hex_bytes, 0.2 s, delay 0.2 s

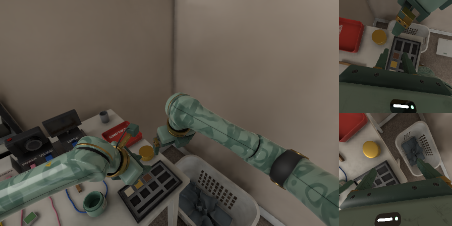R 9 446 373, -12 96 25, 91 0 42, 110. L -84 434 292, 33 80 50, 71 14 -69, 38. Base. Camera 540, 0 62 78, 100 0 0

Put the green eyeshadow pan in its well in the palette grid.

80080080080080080000078A6C663A9347385C7A70800800800
